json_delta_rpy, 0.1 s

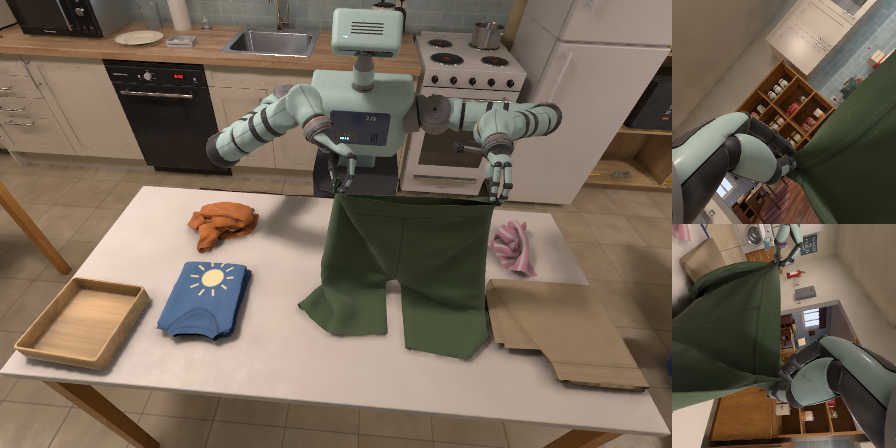R 562 -34 1153, 59 1 -81, 39 87 30, 0, tips 13 33 105, 18 44 105, 5 45 106. L 563 290 1153, 70 -4 -71, -71 5 -70, 0, tips 13 -39 102, 19 -47 106, 2 -44 104. Base. Camera 1145 -8 1610, -72 -4 -70, -8 100 2

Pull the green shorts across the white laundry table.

{"right": {"position": {"x": -14.5, "y": -2.1, "z": -13.3}, "rotation": {"roll": -0.4, "pitch": 1.5, "yaw": 0.4}}, "left": {"position": {"x": -14.0, "y": -2.5, "z": -13.0}, "rotation": {"roll": 0.2, "pitch": 1.5, "yaw": -0.4}}}
